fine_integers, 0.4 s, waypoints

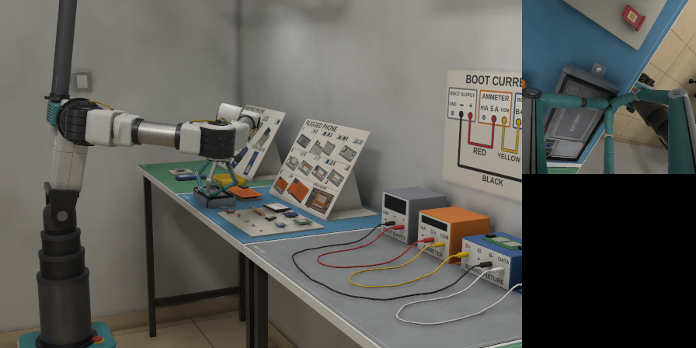R 463 -107 16, -26 1 -97, -96 5 26, 6, tips 0 -9 166, 9 5 167, -8 5 167. Base. Camera -232 -2102 518, 40 90 -19, 91 -41 0
46331,-10736,1607,20313,-21297,-2747,591,0,-863,16633,880,462,16714,-828,467,16695,0,0,0

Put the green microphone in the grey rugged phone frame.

46333,-10738,1612,20311,-21298,-2748,1015,0,-1133,16673,1026,549,16718,-981,559,16698,3,-22,-1
